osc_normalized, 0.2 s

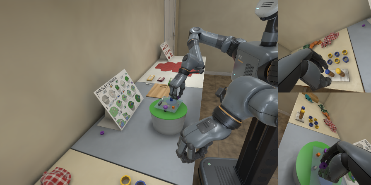R 473 31 201, -1 0 -100, 76 65 0, 16, tips 17 30 123, 25 63 124, 6 63 124, -13 42 57. L 475 519 288, -1 -1 -100, -97 -25 1, 23, tips 16 -27 124, 25 -67 125, 6 -67 125, -13 -40 66. Base. Camera 565 834 662, 15 -87 -47, -99 -13 -7

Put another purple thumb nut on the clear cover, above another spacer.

[-0.015, 0.052, -0.036, 0.004, 0.013, 0.046, 0.97, 0.000, 0.000, 0.000, 0.000, 0.000, 0.000, 0.000, 0.000, 0.000, 0.000, 0.000, 0.000, 0.000, 0.000, 0.000, 0.000, 0.000, 0.000, 0.51, 0.000, 0.000, 0.000, 0.000, 0.000, 0.000, 0.000, 0.000, 0.000, 0.000, 0.000, 0.000, 0.000, 0.000, 0.000]
